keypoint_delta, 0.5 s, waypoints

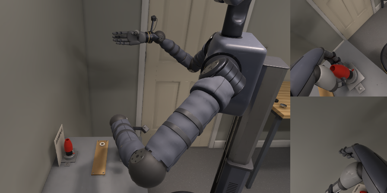R -97 225 1080, -52 -17 -83, -85 20 49, 96, tips 15 -12 123, 21 106 124, 4 106 125, -13 107 122, -28 104 102. L -46 666 747, -1 100 0, -11 0 -99, 29, tips 15 -25 124, 24 -70 125, 6 -69 125, -10 -43 56, -22 -42 51. Base. Camera 741, 3 47 88, 100 -6 0

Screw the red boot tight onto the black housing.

R500500500501500500501499500 L500500500476500535526500467t502479494i499511498m500511496r500500500l500501501 B500500500
